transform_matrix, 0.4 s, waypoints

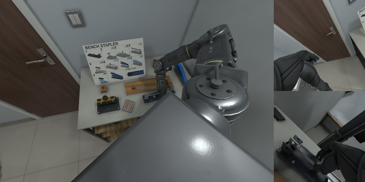R 273 -442 72, 6 -2 -100, -87 48 -6, 14, tips 12 25 104, 19 52 105, 5 52 105, -9 36 47, -18 35 42. L 462 338 447, 0 0 -100, -100 0 0, 81, tips 13 10 103, 18 -89 104, 3 -90 105, -11 -90 102, -24 -88 86. Base. Camera 103 -47 720, 38 -36 -85, -68 -73 0
right matrix: -0.482 -0.874 0.060 0.273 -0.876 0.482 -0.018 -0.442 -0.014 -0.061 -0.998 0.072; gripper: 0.014; thumb: 0.012 0.025 0.104; index: 0.019 0.052 0.105; middle: 0.005 0.052 0.105; ring: -0.009 0.036 0.047; little: -0.018 0.035 0.042
left matrix: 0.000 -1.000 -0.002 0.462 -1.000 0.000 0.001 0.338 -0.001 0.002 -1.000 0.447; gripper: 0.081; thumb: 0.013 0.010 0.103; index: 0.018 -0.089 0.104; middle: 0.003 -0.090 0.105; ring: -0.011 -0.090 0.102; little: -0.024 -0.088 0.086
base: 0.000 0.000 0.000

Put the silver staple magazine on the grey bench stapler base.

right matrix: -0.479 -0.863 0.160 0.272 -0.877 0.474 -0.071 -0.442 -0.015 -0.174 -0.985 0.060; gripper: 0.000; thumb: 0.016 0.052 0.093; index: 0.017 0.038 0.100; middle: 0.004 0.040 0.100
left matrix: 0.000 -1.000 -0.002 0.462 -1.000 0.000 0.000 0.339 0.000 0.002 -1.000 0.447
